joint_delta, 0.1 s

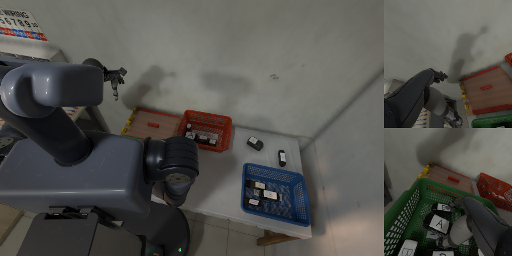R joints -1 -2 -62 94 -38 -81 94, 340 89 830, 11 23 -97, 90 -44 0, 76, tips 15 1 124, 24 92 126, 6 92 125, -10 40 66, -21 39 59. L joints 67 30 -58 113 41 -102 63, 541 94 1167, 0 0 -100, -100 0 0, 96, tips 15 12 123, 21 -106 124, 4 -106 125, -13 -107 122, -28 -104 102. Torso joints 839. Base. Camera -150 -250 1780, 60 -2 -80, -1 -100 2

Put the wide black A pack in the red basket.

R510500491462503520529494t500506500i500498500m500497500r500500499l500501499 B500500500
